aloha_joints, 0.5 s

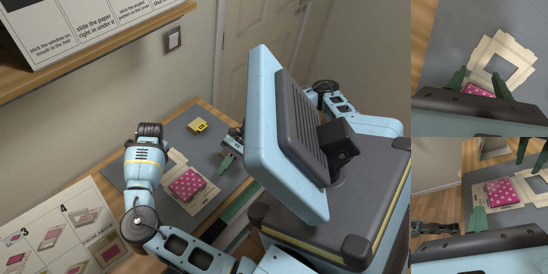R joints 91 55 -81 126 -86 34 -26, 406 -55 82, 8 84 -54, 100 -10 -1, 0. L joints 109 15 -84 70 83 -91 66, 592 74 58, 0 -1 -100, 21 -98 1, 58. Torso joints 413. Base. Camera 90 478 990, 38 -52 -76, -79 -61 3
[1.909, 0.260, -1.469, 1.216, 1.448, -1.593, 1.160, 0.53, 1.591, 0.964, -1.420, 2.202, -1.501, 0.592, -0.456, 0.00, 0.413, 0.000, 0.000, 0.000]

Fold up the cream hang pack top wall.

[1.899, 0.221, -1.476, 1.069, 1.435, -1.561, 0.744, 0.53, 1.571, 0.821, -1.499, 2.131, -1.693, 0.530, -0.324, 0.00, 0.412, 0.000, 0.000, 0.000]
